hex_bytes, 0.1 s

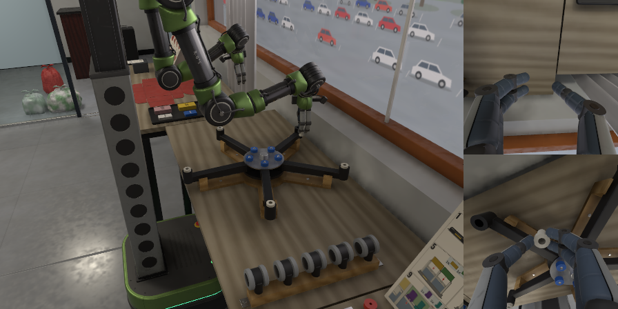R 255 591 1210, 0 100 -2, 6 -2 -100, 17, tips 0 -18 145, 12 16 146, -12 16 146. L 23 518 1610, 9 99 8, -22 -6 98, 36, tips 0 27 145, 12 -26 146, -12 -27 147. Base. Camera 740, -2 50 86, 100 3 0

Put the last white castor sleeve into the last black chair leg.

81C76F7E58038007C7FBD800800800800800800800800800800800800800800800B63800800800800800800800800800800800800
